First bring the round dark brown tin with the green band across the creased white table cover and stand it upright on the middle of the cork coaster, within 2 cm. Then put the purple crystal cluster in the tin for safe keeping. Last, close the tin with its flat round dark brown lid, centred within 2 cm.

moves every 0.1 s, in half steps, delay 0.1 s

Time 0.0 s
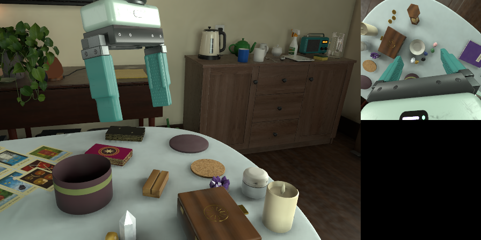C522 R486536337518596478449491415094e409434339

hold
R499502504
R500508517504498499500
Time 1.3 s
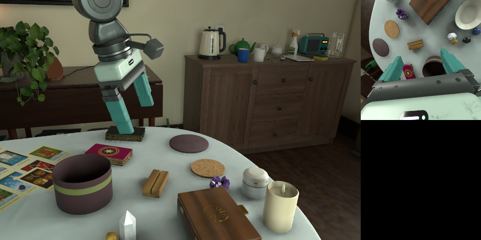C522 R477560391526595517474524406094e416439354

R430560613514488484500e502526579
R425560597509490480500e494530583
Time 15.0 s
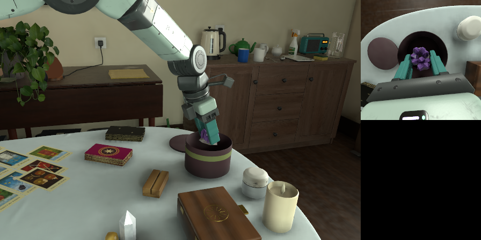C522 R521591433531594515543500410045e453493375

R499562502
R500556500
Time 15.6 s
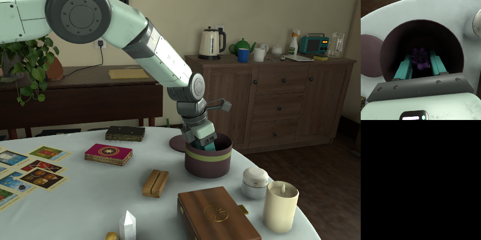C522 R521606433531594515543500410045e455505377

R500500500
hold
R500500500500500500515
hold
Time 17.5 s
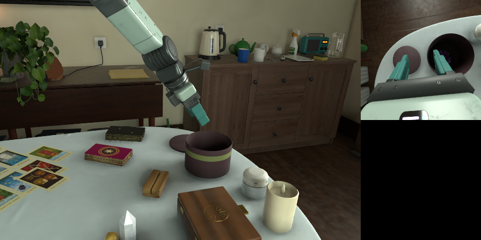C522 R514584455555580525535505406060e434486398

R484560552516506474500
R490564533514504479500
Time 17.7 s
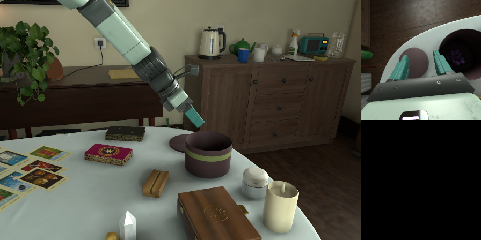C522 R512590460562573528533508406060e424493410

R494554523510502482500
R504536508506502489500
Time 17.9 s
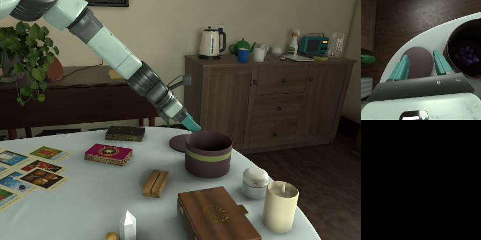C522 R512594462566569530533509406060e418499415

hold
hold
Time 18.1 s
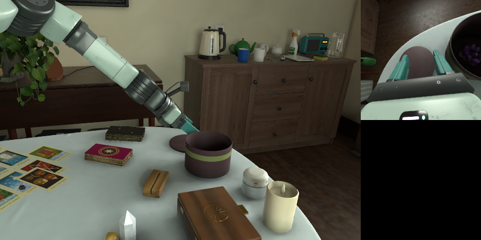C522 R512597463568567531533510406060e412508420

hold
R498502499
hold
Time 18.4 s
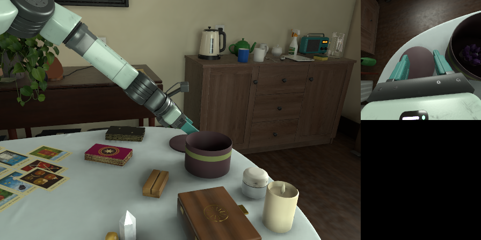C522 R512597463568567531533510406060e412508420

R503508499
R509524499
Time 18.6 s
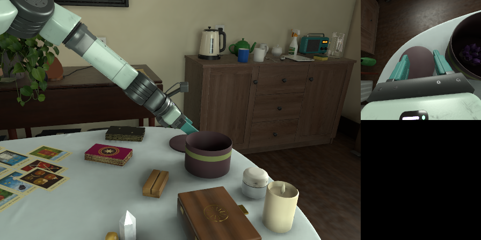C522 R511597463568567531533510406060e412509420

R513542498498500499500
R511550498
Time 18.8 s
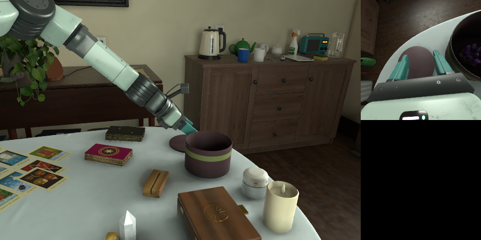C522 R513600463568567531533510406060e414512420

R510548497
R507538498
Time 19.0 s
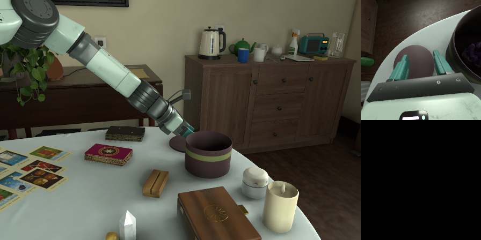C522 R513604463568567530533509406060e414515420

R502526501
R500514500
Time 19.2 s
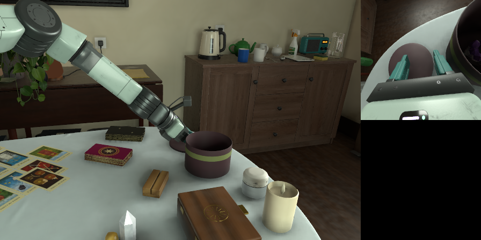C522 R514609463568567530533509406060e415519419

hold
hold
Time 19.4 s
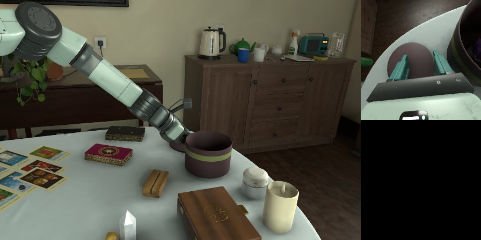C522 R514609463568566531533509406060e415521419

R484506515498496499500
R469506534498494499500
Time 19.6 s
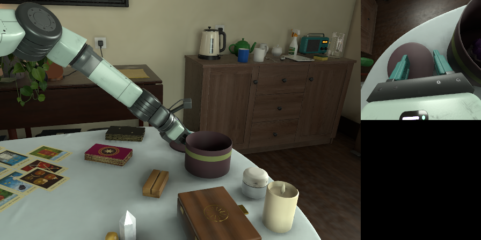C522 R514609463568566531533510406060e414521420

R458506547497492501500
R456506546497492501500
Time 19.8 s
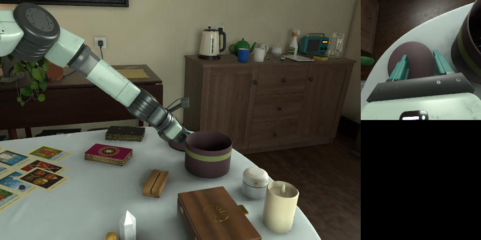C522 R511609467568566533536509407061e412521421

R456506546497492501500
R455506548500492500500
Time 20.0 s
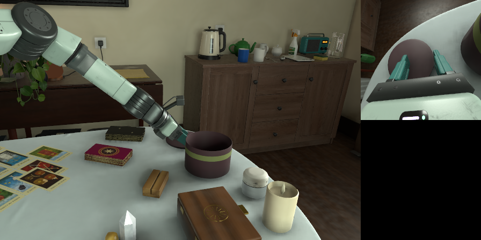C522 R508609471567566534538509408061e411521421

R457506548500492500500
R457506550500492500500
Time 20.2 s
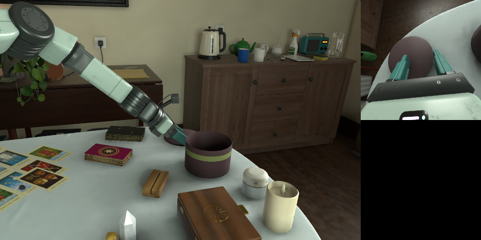C522 R502609477566566536541509409061e407521423

R458506547497492501500
R456506546497492501500
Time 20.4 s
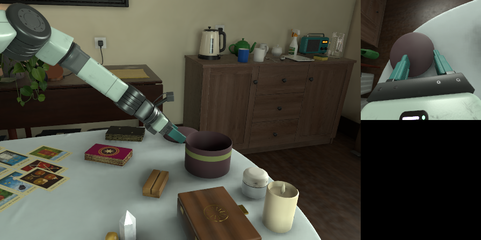C522 R499609480565566538542509410061e406522423

R457506548497492501500
R458506547500492500500
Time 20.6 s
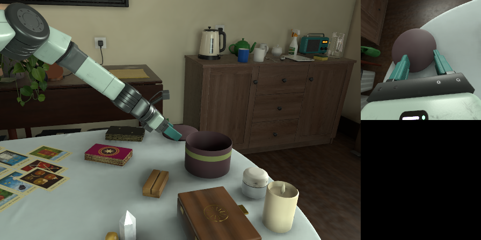C522 R495609485564566539544509411061e405521424

R461506544500492500500
R464506536
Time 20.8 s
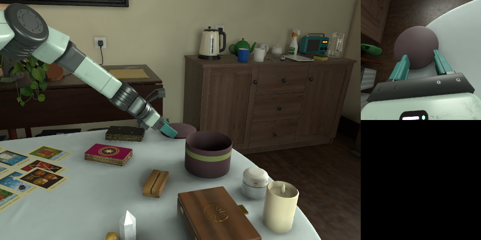C522 R490609491563566541547509412061e403522424

R479506522497496501500
hold
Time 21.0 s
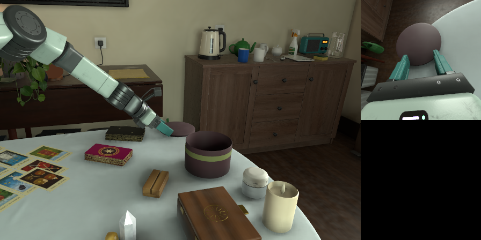C522 R487610494563566542548509413061e403523424

hold
hold
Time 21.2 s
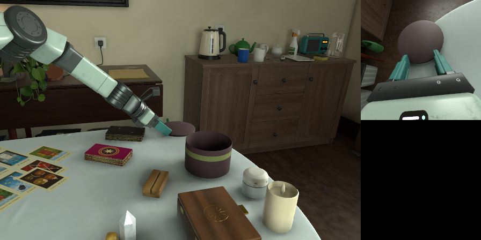C522 R487610495562566542549508413060e404523424

R498498499
R498494499
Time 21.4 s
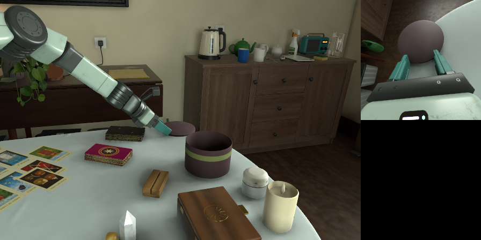C522 R487610495562566542549509413060e404523424

R500492500
R502490501
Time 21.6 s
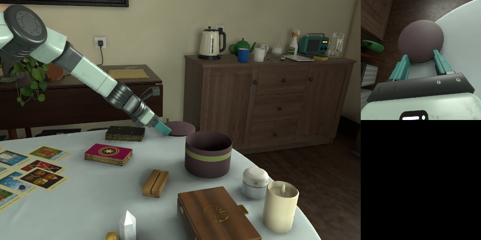C522 R486610495562567542549509413060e403522424

hold
hold
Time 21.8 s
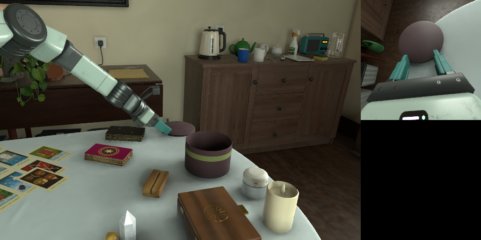C522 R487609495562567542549509413060e404521424

hold
hold
R506488500497494501500
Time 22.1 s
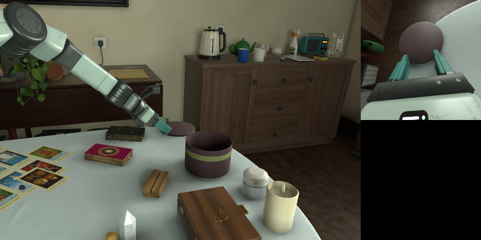C522 R487608495562567542549509413060e404521424

R512480502492488504500
R520484503487480508500
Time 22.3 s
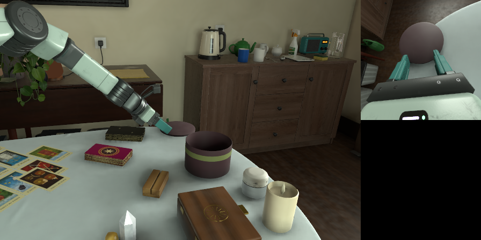C522 R488607495560567543551508415060e405520424

R523496506484474509500
R528498506484470509500e608514436
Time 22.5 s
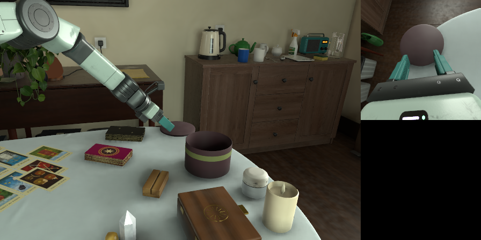C522 R489606495555572543557505418060e413516420

R527498507484472509500e587536440
R522500504487478508500
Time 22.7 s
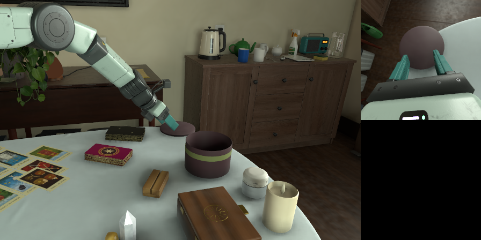C522 R493606496547577544567501426060e428519411

R519502500490484505500
R508502501495490502500
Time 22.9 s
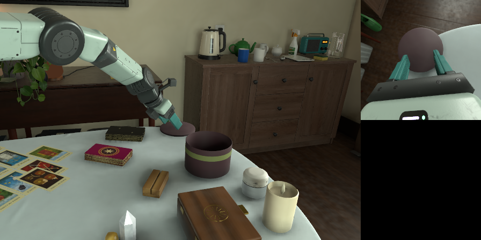C522 R495606496543579543571500430060e432523408

R504502499499496502500
R497500501
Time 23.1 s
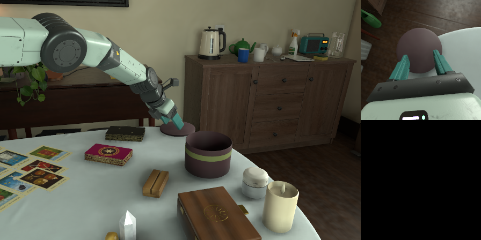C522 R495606496542580544573500431060e432525408

hold
hold
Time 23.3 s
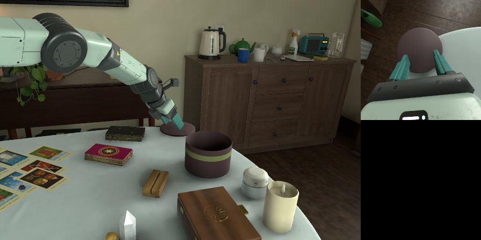C522 R495606496542580544573500431060e433525407

R500510500500500500464
R500518500
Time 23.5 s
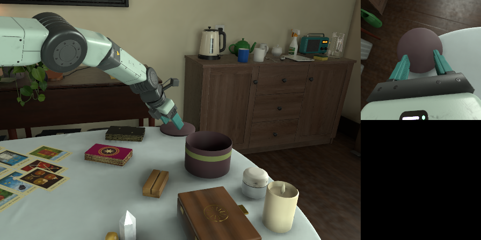C522 R495607496542580544573500431060e432525407

R500522500
R500520500
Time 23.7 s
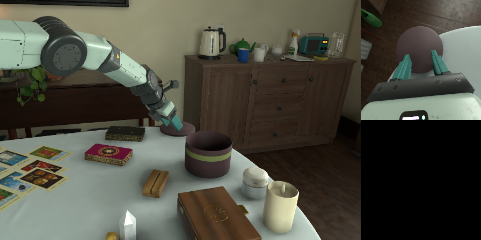C522 R495608496542580544573500431044e432526408

R500514500
hold
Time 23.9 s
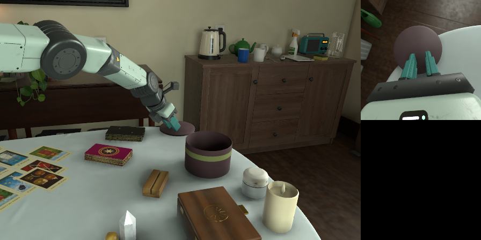C522 R496609496542579544573500431025e432528408

hold
R492512497
R487512493
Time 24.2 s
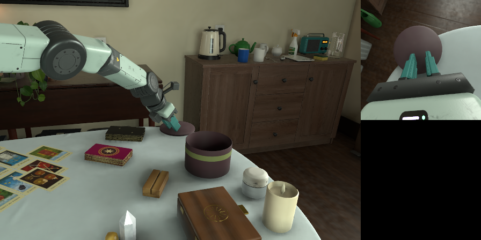C522 R496609496542579544573500431025e432528408

R482512490
R481512487
